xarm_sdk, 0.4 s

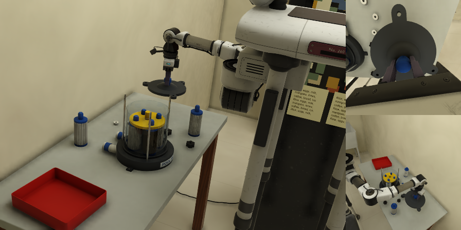R 668 -407 206, 1 -1 -100, 31 -95 1, 35. Base. Camera -6 1224 880, 32 -84 -43, -91 -40 9
arm.set_servo_cartesian([667.6, -407.4, 205.8, 179.4, -0.4, 18.3])
arm.set_gripper_position(272)
base.move(0.0, 0.0, 0.0)

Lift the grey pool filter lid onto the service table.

arm.set_servo_cartesian([670.5, -415.8, 116.1, 179.4, -0.4, 18.8])
arm.set_gripper_position(195)
